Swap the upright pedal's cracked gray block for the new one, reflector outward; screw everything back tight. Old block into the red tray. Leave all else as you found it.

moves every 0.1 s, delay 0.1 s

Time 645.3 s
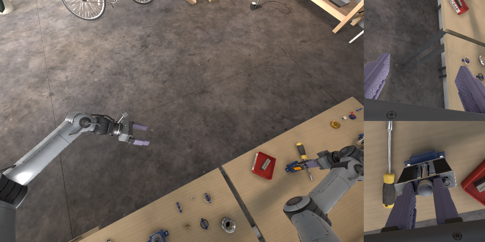C566 R675706277500600500412500452028e601640227 L457679308580559500528462412094e379608242

R501500500501447500500
R500500500501446500500e512494497
R500501500500446500500
R500502501500446500500
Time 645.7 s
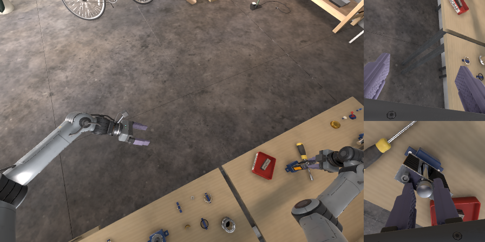C566 R675706277500600500476500403028e606637226 L457679308580559500528462412094e379608242

R500501500500446500500e519488497
R500502500500450501500
R499502500500470501500
hold
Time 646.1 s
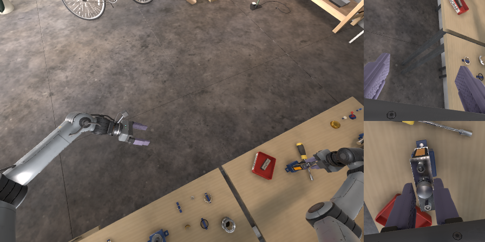C566 R674707277500600500555500416028e615632224 L457679308580559500528462412094e379608242

R499500500500499500500
R500500500500500500472
hold
hold
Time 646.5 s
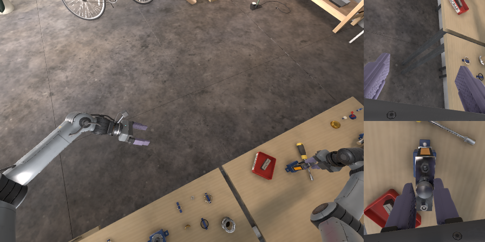C566 R674707277500600500562500421028e616631224 L457679308580559500528462412094e379608242

hold
hold
hold
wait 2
R500500500500523500500
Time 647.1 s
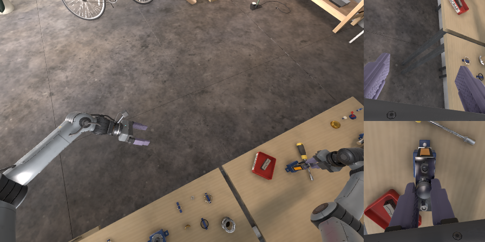C566 R674707277500600500562500421022e616631224 L457679308580559500528462412094e379608242

R500500500500546500500e481513504
R500500500500554500500
R500500500500555500500
R500500500500555500500
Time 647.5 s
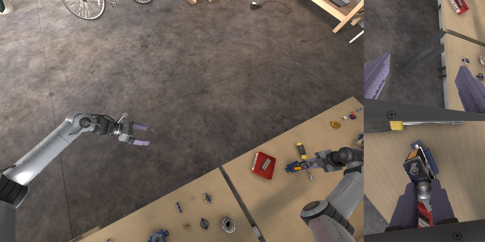C566 R674707277500600500511500401022e610635225 L457679308580559500528462412094e379608242

R500500500500555500500
R500500500500555500500
R500500500500555500500
R500500501500555500500
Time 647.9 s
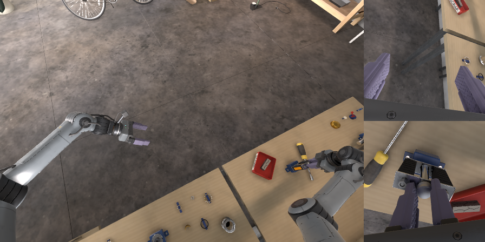C566 R674707277500600500433500425022e603639226 L457679308580559500528462412094e379608242

R500500501501555500500
R500500501501555500500
R501500500500554500500
R501500500500554500500
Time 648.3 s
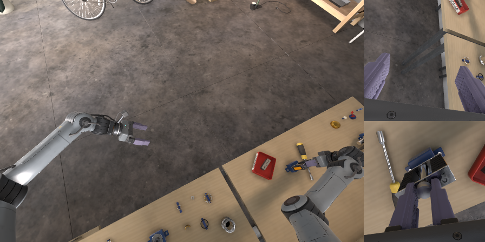C566 R674707277500600500400500500022e599640228 L457679308580559500528462412094e379608242

R501500501500555500500
R501500501500555500500
R501500500501555500500
R501500500501555500500
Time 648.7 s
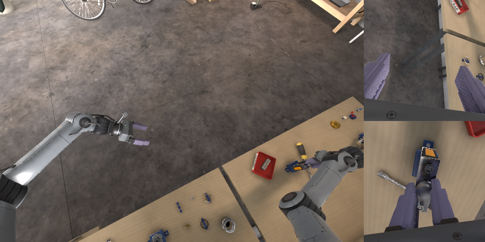C566 R674707277500600499433500574022e598640232 L457679308580559500528462412094e379608242

R501500500500554500500e503493516
R501500500500554500500
R501500500500555500500
R501500500500555500500
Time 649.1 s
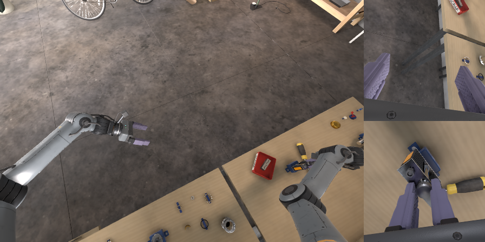C566 R674707277500600500510500599022e599637238 L457679308580559500528462412094e379608242

R501500500500554499500
R501500500500554499500
R501500499500555500500
R501500499500554500500
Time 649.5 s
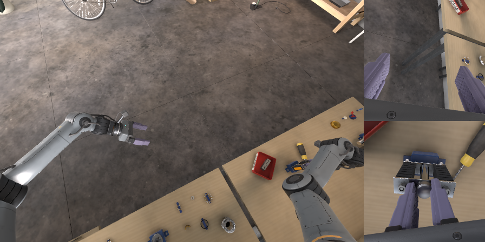C566 R674707278500600500581500559022e600632246 L457679308580559500528462412094e379608242

R501500499500554500500
R501499499500554500500
R500499499500554500500
R500499500500555500500
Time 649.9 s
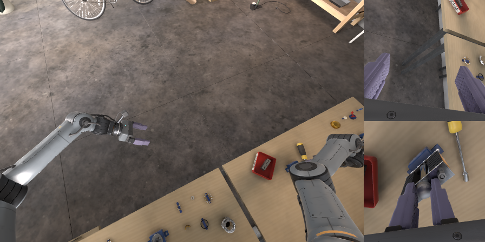C566 R674707277500600500598500480022e603625255 L457679308580559500528462412094e379608242

R501499501499555500500
R501499500499555500500
R500499500500551500500
R500499500500532500500
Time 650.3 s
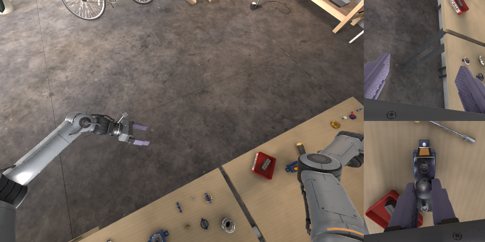C566 R674707277500600500550500414023e605618260 L457679308580559500528462412094e379608242

R500499500500511500500
hold
hold
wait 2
R500498500
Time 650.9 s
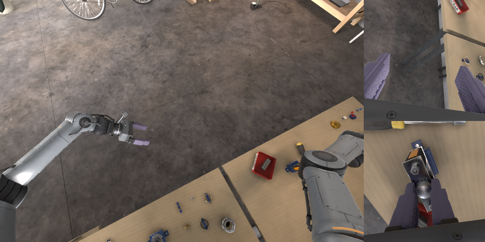C566 R674707277500600500525500403022e605617261 L457678308580559500528462412094e379608242

hold
hold
R500498500500501500510
hold
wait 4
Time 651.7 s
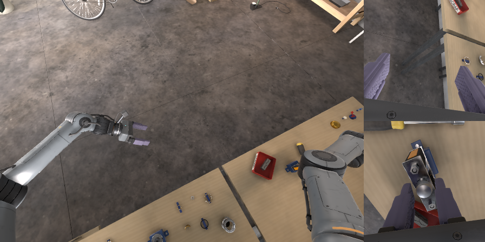C566 R674707277500600500524500403032e605617261 L457679308580559500528462412094e379608242

R500494500500500500540
R501481500501499499540e492502504
R501472501503497495540e481507507
R500471501505494491534
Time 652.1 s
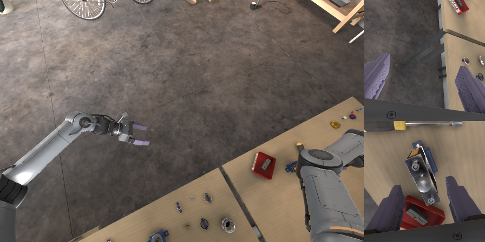C566 R675701277502600501525501403067e604617262 L457679308580559500528462412094e379608242

R499472500506493488500
R497471498507492486500
R494472496507492486500e460509509
R490474494506492486500e459506508
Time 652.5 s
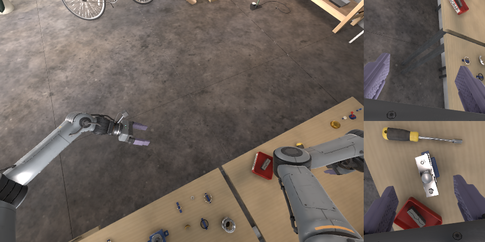C566 R674688277520597513536505407087e588623266 L457679308580559500528462412094e379608242

R487478492505492486500
R482485488505492485500
R480492487505493485500
R480499487505494485500
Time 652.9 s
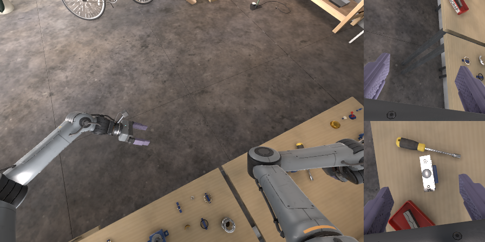C566 R667679273539589524548503412094e568627266 L457679308580559500528462412094e379608242

R485501490504495488500
R492501495501497494500
hold
hold
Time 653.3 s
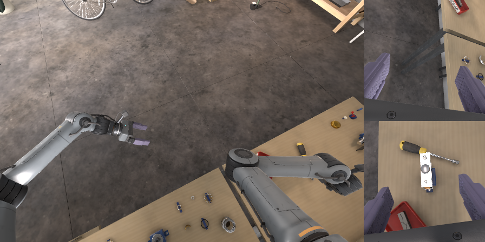C566 R662679270548582531554500416094e550627265 L457679308580559500528462412094e379608242

R499501500
hold
hold
hold
R499501500
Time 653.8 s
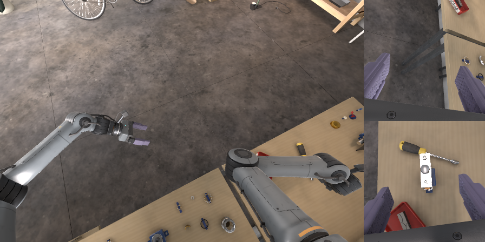C566 R662679270549582530553500415094e550627265 L457679308580559500528462412094e379608242

hold
R500500500
hold
hold
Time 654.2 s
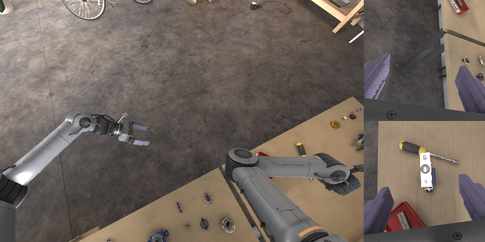C566 R662679270549582530553500415094e550627265 L457679308580559500528462412094e379608242

hold
hold
hold
hold
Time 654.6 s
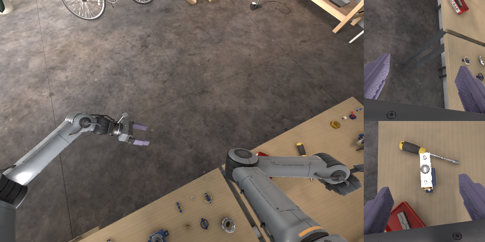C566 R662679270548582530553500415094e550627265 L457679308580559500528462412094e379608242

hold
hold
hold
hold
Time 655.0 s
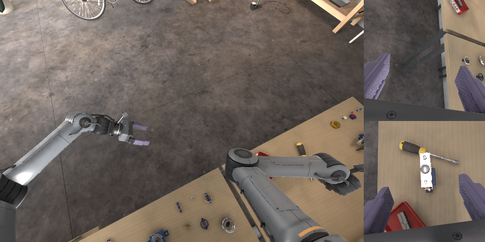C566 R662679270548582530553500415094e550627265 L457679308580559500528462412094e379608242

done
